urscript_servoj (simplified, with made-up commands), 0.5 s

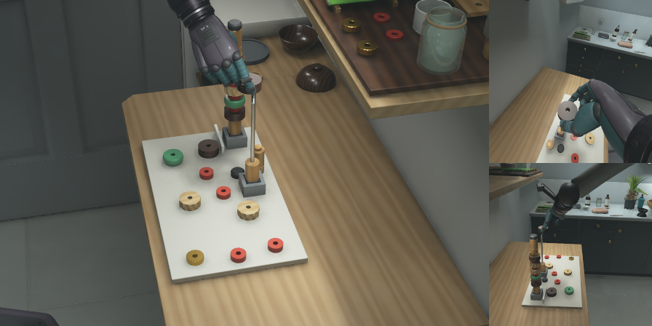R joints -32 34 -9 93 125 -43 -37, 638 137 272, 45 17 -87, 36 -93 0, 24, tips 15 18 124, 15 70 125, 7 45 63, -10 42 56, -22 41 51. Torso joints 766. Base. Camera 815 -1091 1061, -12 78 -62, 99 15 1
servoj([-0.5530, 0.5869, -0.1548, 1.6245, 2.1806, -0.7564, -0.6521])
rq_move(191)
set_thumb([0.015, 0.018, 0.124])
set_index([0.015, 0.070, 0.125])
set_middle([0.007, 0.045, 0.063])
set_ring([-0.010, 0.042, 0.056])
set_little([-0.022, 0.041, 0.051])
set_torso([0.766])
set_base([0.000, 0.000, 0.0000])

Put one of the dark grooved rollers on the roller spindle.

servoj([-0.5704, 0.6235, -0.1769, 1.5980, 2.1928, -0.7435, -0.6486])
rq_move(231)
set_thumb([0.016, 0.034, 0.121])
set_index([0.017, 0.054, 0.121])
set_middle([0.007, 0.045, 0.062])
set_ring([-0.011, 0.043, 0.056])
set_little([-0.021, 0.041, 0.051])
